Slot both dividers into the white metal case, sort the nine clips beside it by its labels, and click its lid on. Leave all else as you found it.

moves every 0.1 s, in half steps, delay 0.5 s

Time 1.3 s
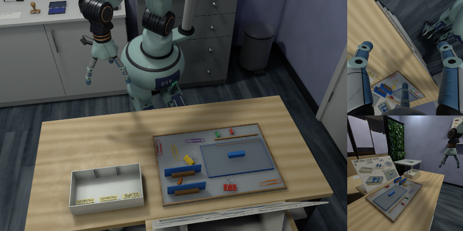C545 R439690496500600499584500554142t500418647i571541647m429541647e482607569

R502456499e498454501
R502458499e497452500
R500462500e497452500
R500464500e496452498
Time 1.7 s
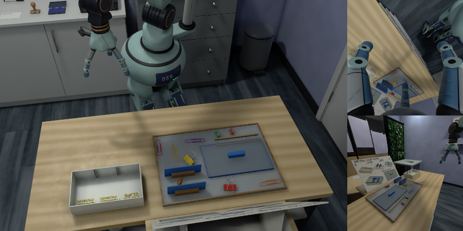C545 R439681495500600499584500554142t500418647i571541647m429541647e481598569

R498472501501500502500e495452497
R498486501e495466497
R498498501
hold
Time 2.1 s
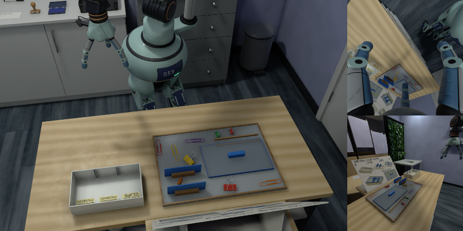C545 R439671495501600499584500554142t500418647i571541647m429541647e481587569

hold
hold
hold
B504501500
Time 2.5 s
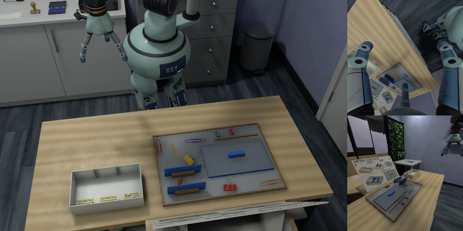C545 R439667495500600499584500554142t500418647i571541647m429541647e480578569

R500500500 B514503500
B529506500
B543509500
B551511500
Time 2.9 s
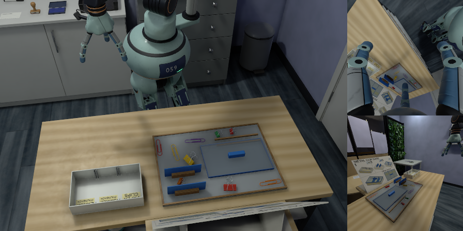C545 R439667496500600499584500554142t500418647i571541647m429541647e480578569

B551511500
B544510500
B532507500
B515503500
